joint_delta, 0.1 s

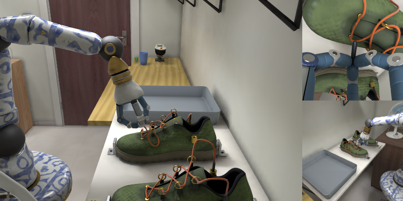R joints 16 -1 28 105 -10 57 14, 494 55 1194, 36 -8 -93, 93 4 36, 3, tips 0 -10 132, 8 6 132, -7 4 131. Torso joints 573. Base. Camera 642 -643 1567, -15 92 -37, 99 17 1

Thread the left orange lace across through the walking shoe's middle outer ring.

R483526517467457524639497t500503499i497497498m501499500 B500500500
